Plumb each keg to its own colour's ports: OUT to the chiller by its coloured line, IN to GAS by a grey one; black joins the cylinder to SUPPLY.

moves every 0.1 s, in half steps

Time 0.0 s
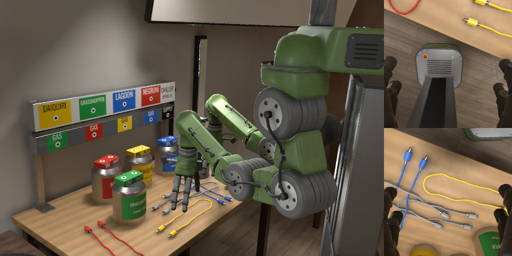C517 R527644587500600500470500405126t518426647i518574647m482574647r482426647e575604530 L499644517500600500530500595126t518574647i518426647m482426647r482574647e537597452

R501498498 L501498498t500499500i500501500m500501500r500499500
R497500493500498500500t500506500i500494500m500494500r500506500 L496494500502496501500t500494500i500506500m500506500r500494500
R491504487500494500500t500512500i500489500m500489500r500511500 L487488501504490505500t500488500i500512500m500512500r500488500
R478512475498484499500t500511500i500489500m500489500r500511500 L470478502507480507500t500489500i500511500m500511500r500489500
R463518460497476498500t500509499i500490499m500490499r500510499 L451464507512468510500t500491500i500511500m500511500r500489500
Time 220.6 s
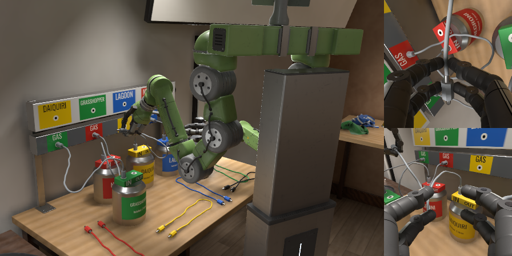C517 R500623628400506496496498600034t518475647i518525647m482525647r482475647e607626568 L441609586449577539530558424003t519506648i518487648m482486646r482514646e507624533

R530512464499470490500
R529510469499472490500
R522508476500478493500
R515504483500486496500
R508500491499492497500
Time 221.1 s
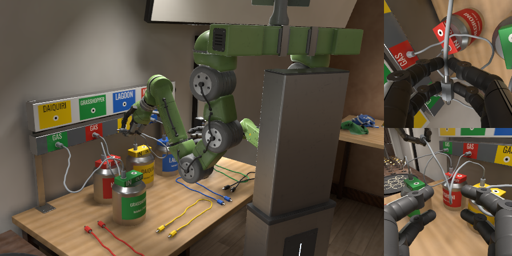C517 R506626622403512477477499597034t518475647i518525647m482525647r482475647e605625570 L441609586449577539530558424003t519506647i518487648m482486646r482514646e507624533

hold
hold
hold
hold
hold
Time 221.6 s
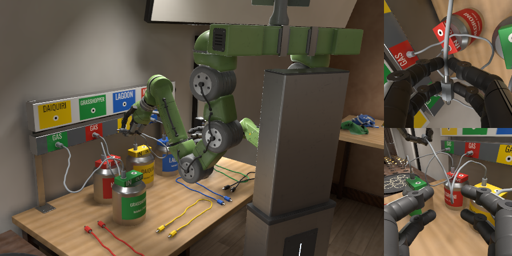C517 R506626622404513476476500597034t518475647i518525647m482525647r482475647e605625570 L441609586449577539530558425003t519506647i518487648m482486646r482514646e507624533

hold
hold
hold
hold
R506500499503500499500 L498498511499506502500
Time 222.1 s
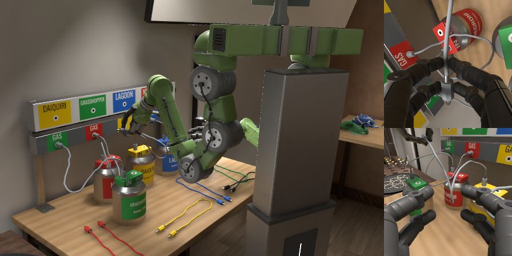C517 R506626622404513476476499597034t518475647i518525647m482525647r482475647e605625570 L441609586449577539530558424003t519506647i518487648m482486646r482514646e507624533

R513502499507498497500 L493496526496512502500
R523504498511494493500 L487492551495522504500
R532508499515492491500 L481488575492534505500
R538512500522490488500 L477486597490546505500
R542512501526488485500 L477488608488552504500
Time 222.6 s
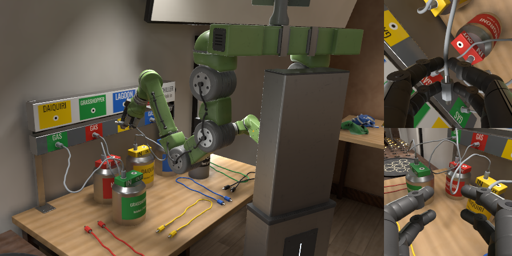C517 R513629622407524473470488594034t518475647i518525647m482525647r482475647e605625570 L437607605460579547504553415003t519506647i518487648m482486646r482514646e498620543

R542510501525488483500 L478500607484556499500
R540510499525490483500 L481516599477556495500
R539510498525490483500 L484540575469550490500
R536510499524490484500 L490558557460544484500
R529508499517492487500 L505544564456542487500
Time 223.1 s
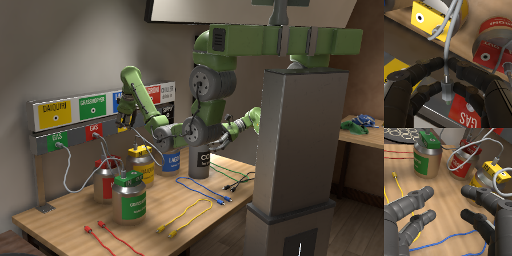C517 R524632622414544473458472587034t518475647i518525647m482525647r482475647e605623569 L433617627488593534467529410003t519506647i518487648m482486646r482514646e483607559

R522504502513494491500 L522516582457544494500
R513502501508496495500 L542488595456546498500
R507500500504498498500 L554480595458544502500
R504500498501500498500 L537512568473530505500e511438568
Re500498500 L513552536489514503500e506494532
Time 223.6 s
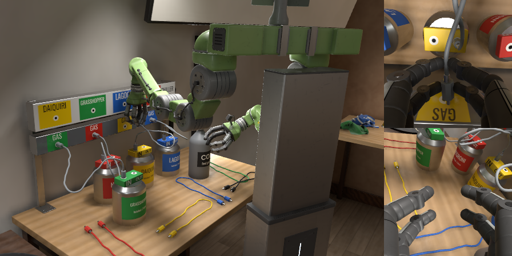C517 R526633623416548473456470584034t518475647i518525647m482525647r482475647e605623569 L441619648495600504438500422003t519506647i518487648m482486646r482514646e482583582

R500498496 L497558512
L494538501
L497518498
hold
hold
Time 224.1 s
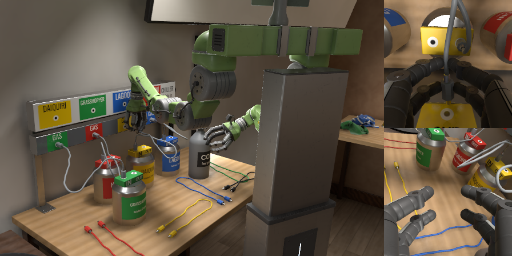C517 R526633622417548473456470584034t518475647i518525647m482525647r482475647e605623569 L440627649495600504437500422003t519506647i518487648m482486646r482514646e482587584

hold
hold
hold
L500498496
hold
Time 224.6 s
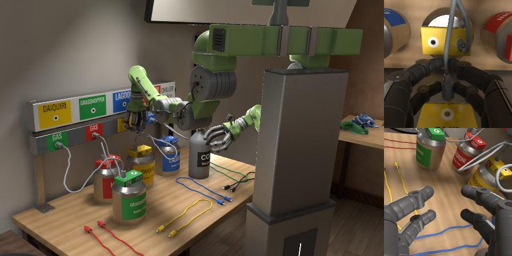C517 R526633622416548473456470584034t518475647i518525647m482525647r482475647e605623569 L440627649495600504437500422003t519506647i518487648m482486646r482514646e482587583

L502498497
hold
hold
hold
hold
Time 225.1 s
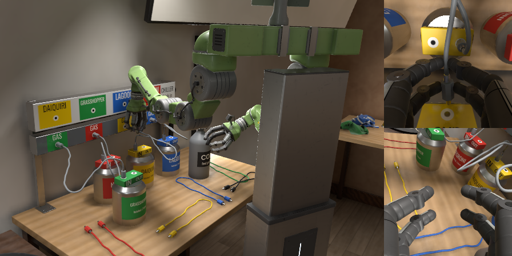C517 R526633623416548473456470584034t518475647i518525647m482525647r482475647e605623569 L440627649495600504437500422003t518506647i518487648m482486646r482514646e482587583

hold
L494496501498506499500t500477487i500533481m500529485r500473486
L485496505498512499500t500466477i500547466m500543471r500459472
L483496508t500461469i500553454m500549460r500452462
L485498509m500549460
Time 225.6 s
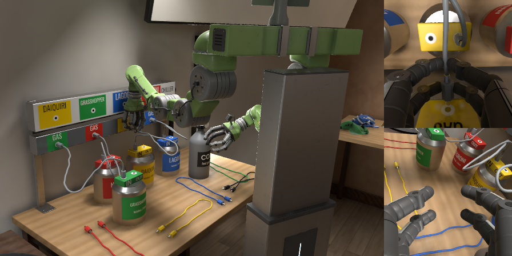C517 R526633622416548473456470584034t518475647i518525647m482525647r482475647e605623569 L437626651496600503433500425002t518505647i518487647m482486646r482513645e480584585

L489498510
L490498508
L491498506
L492496505
L492498505
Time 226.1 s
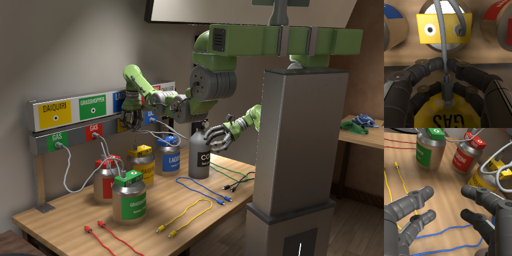C517 R526633622416548473456470584034t518475647i518525647m482525647r482475647e605623569 L434626653496600503433500425002t518505647i518487647m482486646r482513645e477581587

L492498505
hold
hold
hold
L494496501
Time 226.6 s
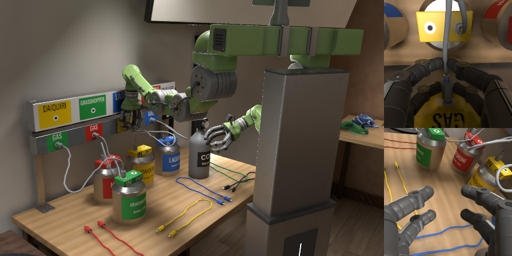C517 R526633622416548473456470584034t518475647i518525647m482525647r482475647e605623570 L434626654496600503433500425002t518505647i518487647m482486646r482513645e477580588

L491496506
L486494510
L484494511
L481494512
L481494512
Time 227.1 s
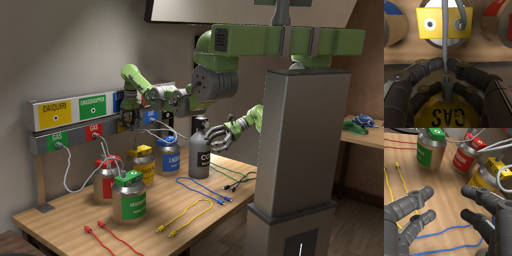C517 R527633622416548473456470584034t518475647i518525647m482525647r482475647e605623570 L432626655497600503434500425002t518505647i518487647m482486646r482513645e475576590

L481496512
L481494512
L480494513
L477494514
hold
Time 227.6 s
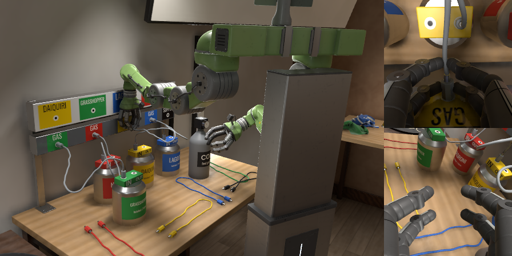C517 R527632622416548473456469584034t518475647i518525647m482525647r482475647e605623570 L432626655498600502434500425002t518505647i518487647m482487646r482513645e474574591

L476494516502502504500
hold
hold
hold
L491506506500500500500
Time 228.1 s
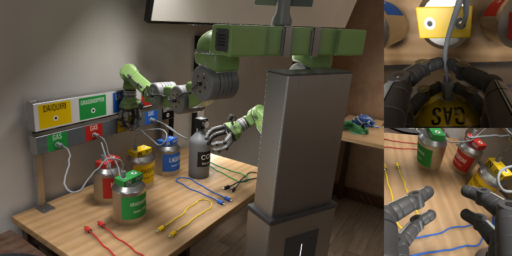C517 R527632621416548474456469584034t518475647i518525647m482525647r482475647e605623570 L432626655498600502433500426002t518505647i518487647m482487646r482513645e474573591

L491502506502500501500t500466475i500549462m500544468r500458470
L489496507502500504500t500470481i500544471m500538476r500464478
Lt500473483i500540475m500534480r500467481
Lt500475486i500537479m500531483r500471485
L489496507502500504500t500477487i500535481m500529485r500473486
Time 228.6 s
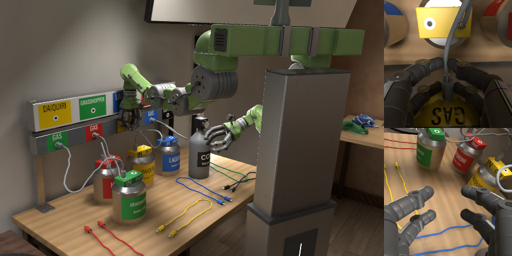C517 R526633622416548473456470584034t518475647i518525647m482525647r482475647e605623570 L432626655497600502433500426002t518505647i518487648m482486646r482513645e475575590

Lt500478488i500533482m500528486r500474487
Lt500479488i500532483m500526487r500476488
Lt500479489i500531484r500476489
L492496505t500480489i500530485m500525488r500477489
L499496497i500529485m500524488r500478489
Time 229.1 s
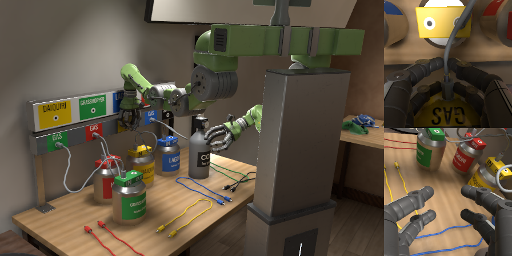C517 R526633622416548473456470584034t518475647i518525647m482525647r482475647e605623570 L432626655497600502433499426003t518506647i518487648m482486647r482514646e475576590

L503498495t500483490i500527486m500522489r500480490
L505498496502500501500t500494495i500515492m500513494r500489495
Lt500508499i500499498m500500499r500501500
Lt500514500i500492499m500494500r500506501
Lt500514500i500490500m500494500r500507501
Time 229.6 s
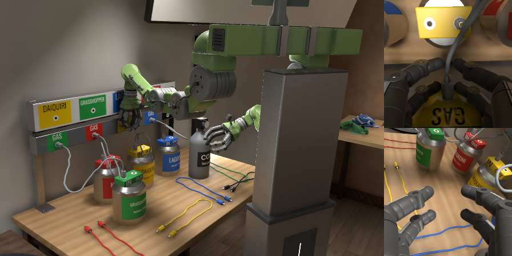C517 R526633623417548473456470584034t518475647i518525647m482525647r482475647e605623569 L432626655496600503433500426011t518513646i518487646m482483646r482516646e476578589

Lm500494500
L502498497t500502500i500497500m500498500r500502500
hold
hold
hold
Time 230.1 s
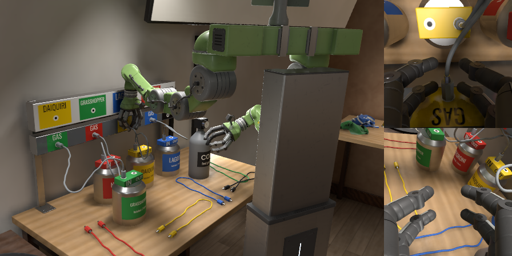C517 R526633622416548473456470584034t518475647i518525647m482525647r482475647e605623569 L433626655496600503433500426026t518521646i518479646m482479646r482521646e476578589

hold
hold
hold
hold
hold
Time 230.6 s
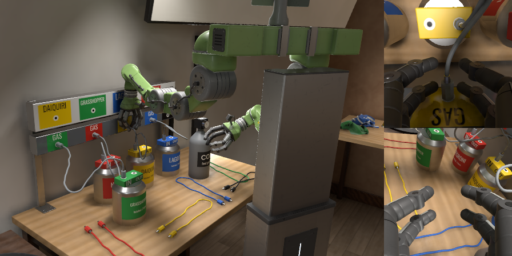C517 R526633622416548473456470584034t518475647i518525647m482525647r482475647e605623569 L433626654496600503433500426026t518521646i518479646m482479646r482521646e476578589

hold
hold
hold
R498502496504496500500 L502490497t500503500i500497500m500497500r500503500
R494508494510492499500 L505478496t500504500i500496500m500496500r500504500
R488516490521484497500 L511462490r500504500
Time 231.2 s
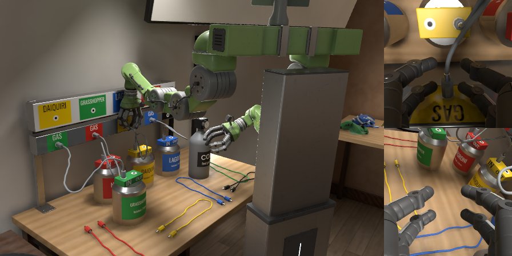C517 R525634622417549473453467582034t518475647i518525647m482525647r482475647e605623570 L433624654496600503433500426030t518523646i518477646m482477646r482523646e476577589

R481522486531474496500 L517450485
R474526481540466497500 L523446474502496501500
R472530480544462497500 L525452464503490502500
R471530479544460497500 L511472460507480504500
R472530477542460498500 L491492459511468505500
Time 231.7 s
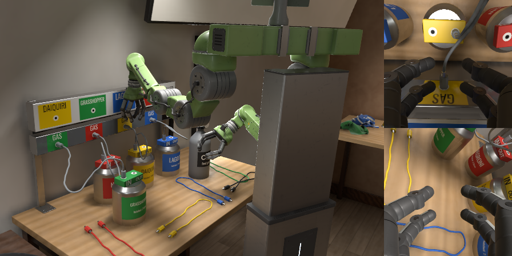C517 R518642618428562468432445548034t518475647i518525647m482525647r482475647e602624574 L437612648493600506439501421034t518525646i518476646m482475646r482525646e480579583

R472530477542458498500 L479502458516462505500
R472530480542456498500 L473506460516460505500
R472528480540456499500 L475506461516460505500
R473528479539456498500 L476504459517462506500
R474528477536454499500 L480502457517462506500
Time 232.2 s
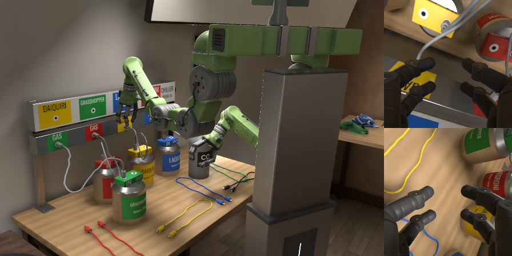C517 R511650612442575468422438495034t518475647i518525647m482525647r482475647e598625578 L430614638484597518471512405034t518525646i518476646m482475646r482525646e480592574

R474528477536452499500 L484500454517462506500
R475528480536452499500 L487498454518462504500
R475526480534452498500 L488494452518462504500
R473528479533452497500 L490492449519464503500
R472530480533450497500 L492490448521464504500
